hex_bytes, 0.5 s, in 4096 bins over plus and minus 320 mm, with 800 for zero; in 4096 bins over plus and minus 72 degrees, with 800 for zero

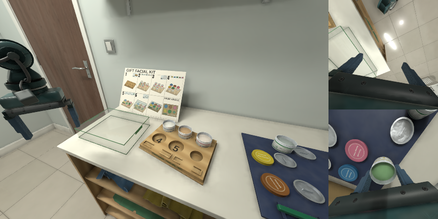R 681 336 281, 0 100 1, -34 -1 94, 64. L -346 229 283, 0 100 0, -87 0 -49, 110. Base. Camera 403, 0 49 87, 100 0 0

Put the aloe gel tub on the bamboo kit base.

A2D9356E87FB7FA6A47B3800800800800800800000800800800
